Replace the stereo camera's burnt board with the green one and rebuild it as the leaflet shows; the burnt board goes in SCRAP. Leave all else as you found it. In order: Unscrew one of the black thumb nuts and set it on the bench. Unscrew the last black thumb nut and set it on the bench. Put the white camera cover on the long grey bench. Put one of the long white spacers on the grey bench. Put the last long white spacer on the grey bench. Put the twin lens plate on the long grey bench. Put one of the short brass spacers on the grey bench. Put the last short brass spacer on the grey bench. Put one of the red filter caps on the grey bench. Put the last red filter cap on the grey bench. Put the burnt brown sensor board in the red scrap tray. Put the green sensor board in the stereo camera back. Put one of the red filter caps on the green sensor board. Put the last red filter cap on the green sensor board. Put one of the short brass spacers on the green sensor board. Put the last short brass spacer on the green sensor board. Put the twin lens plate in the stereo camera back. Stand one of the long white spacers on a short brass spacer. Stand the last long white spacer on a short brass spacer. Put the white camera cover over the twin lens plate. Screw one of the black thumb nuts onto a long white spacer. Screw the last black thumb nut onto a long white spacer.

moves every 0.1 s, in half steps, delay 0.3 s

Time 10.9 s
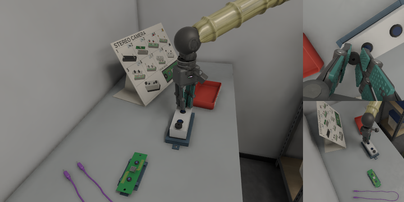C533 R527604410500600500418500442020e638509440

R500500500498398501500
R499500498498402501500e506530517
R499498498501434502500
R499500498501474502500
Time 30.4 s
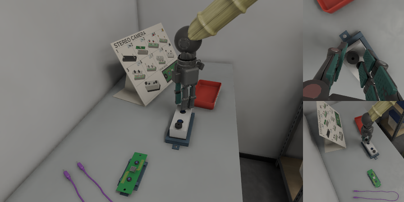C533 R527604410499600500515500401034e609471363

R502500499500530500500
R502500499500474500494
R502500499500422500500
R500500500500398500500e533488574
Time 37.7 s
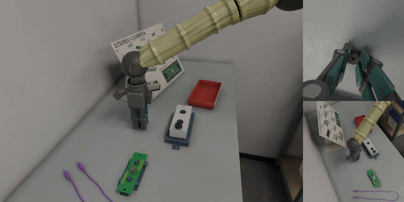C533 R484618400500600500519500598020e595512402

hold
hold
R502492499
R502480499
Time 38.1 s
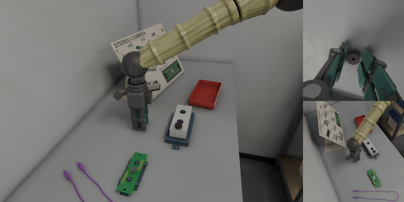C533 R484619400500600500519500598030e595512402

R505462497500512500500
R510444494500528500500
R519444486500550500500
R528456481500576500500e520442471
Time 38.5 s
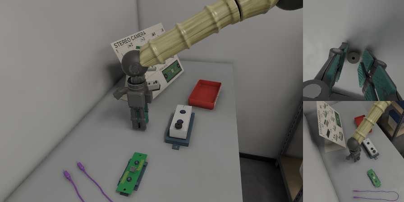C533 R485616400500600500521500598030e596509401

R536472478500592500505e520440464
R539480476500600500500e519438454
R539480476500602500500e516440446
R537480475499602498500e513444441
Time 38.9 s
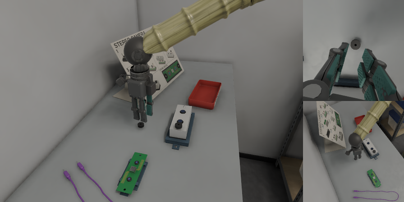C533 R489605397500600500562500578030e601496395

R538482477497602499500e513446436
R539482476500600500500e514448431
R539480476500600500500
R538480474499602498500
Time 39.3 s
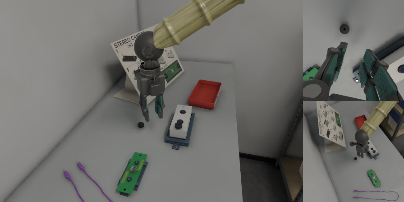C533 R498601391500600500599500512035e604483382

R539482476499602498500
R539484476500600500500e511464414
R538484477500596500500e510470419
R534486479499590498500e508478420
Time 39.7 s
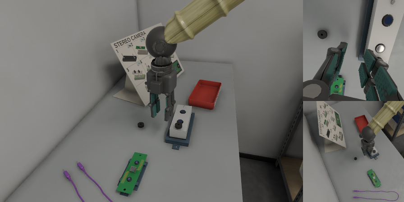C533 R507598386500600500579500439035e607473364

R528492481499578498500e504488430
R521500485500562500500e504492456
R515508491500542500500e503496482
R510512497500522500500e500500500
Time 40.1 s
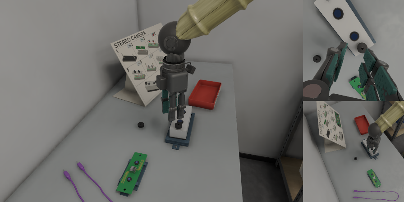C533 R515595382499600500520500402035e609468347

R503512498499508498500e498502508
R501506497e498502508
R500502500500500500500
R500500500
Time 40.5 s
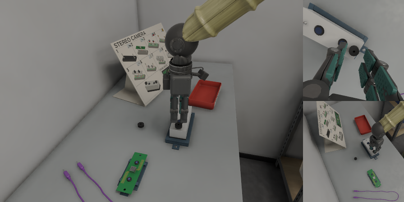C533 R518596380499600500493500400035e609468345

hold
R500504500
R502512499
R502522499
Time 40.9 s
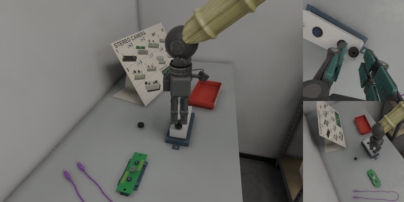C533 R518597380500600500492500400035e609468346

R499532498
R499530498
R500520500
R500510500
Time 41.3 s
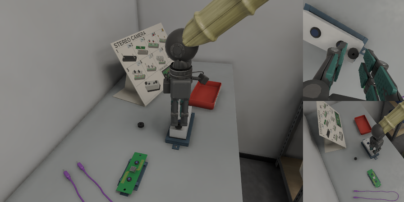C533 R518600380500600500492500400035e607470346

R502504499
hold
hold
R500498500500500500480
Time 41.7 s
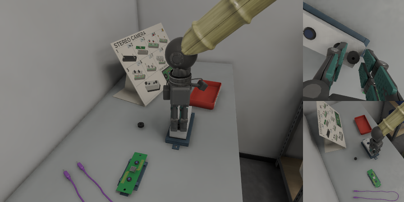C533 R518605380500600500492500400035e606471346

hold
hold
hold
hold
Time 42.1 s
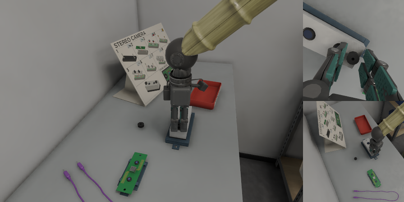C533 R518605380500600500492500400021e606471346

R499500498500500500491
hold
hold
R502500499500456500500e510494536
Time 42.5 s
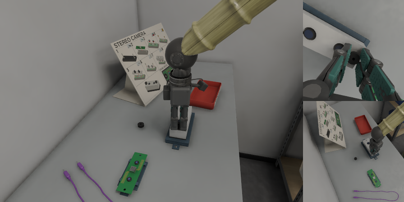C533 R518605380500600500492500400020e606471346

R502500499500410500500
R500500500500394500500e521496585
R499500498500396500500
R499500498498396501500
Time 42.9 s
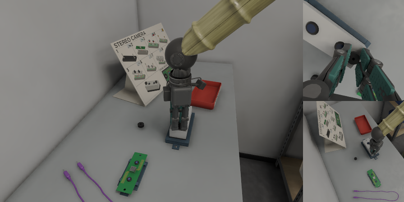C533 R518604380500600500525500403020e607470353

R499500498498396501500e521510588
R500500500498396501500
R500500500498396501500
R499502498500396500500e519524585
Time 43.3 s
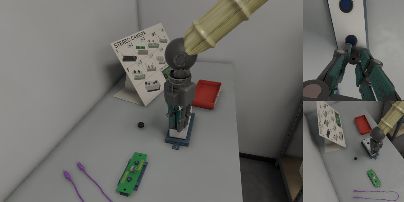C533 R518604380500600501587500450020e612471370

R501502497500396500500
R502502499497396499500
R499502498499396498500e513534576
R499502498499396498500
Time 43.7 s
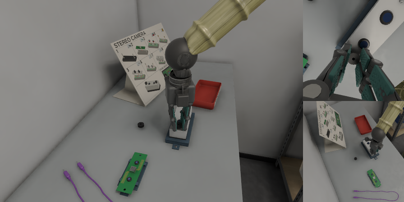C533 R518604380499600501596500527020e616475388

R500502500499396498500
R502502499500396500500e512542565
R501502497500396500500
R499502498500396500500
